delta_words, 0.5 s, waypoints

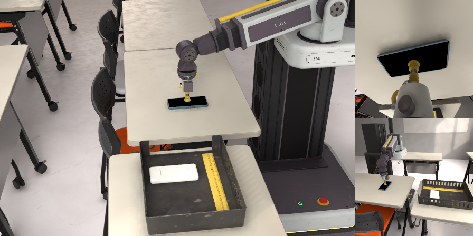R 20 891 1616, 0 100 0, 99 0 11, 40. Camera 1627, -1 51 86, 100 2 0

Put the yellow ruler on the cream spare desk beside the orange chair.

R right 9 up 61 near 67 tipaway 0
